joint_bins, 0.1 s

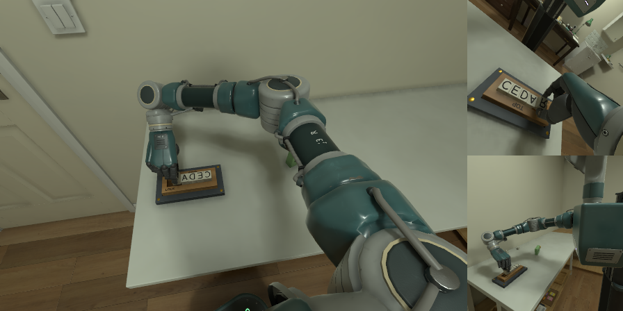R joints 80 26 -93 69 124 -98 -115, 489 -56 62, -11 6 -99, -92 37 13, 14, tips 16 25 125, 15 63 126, 7 45 63, -10 43 56, -22 41 51. Torso joints 662. Base. Head -29 52. Camera 120 -40 576, 54 -30 -79, -49 -87 0

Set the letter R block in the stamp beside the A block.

129 128 125 127 130 130 126 0 128 128 128 128 128 128 128 128 128 128 128 128 128 128 128 129 128 128 128 128 128
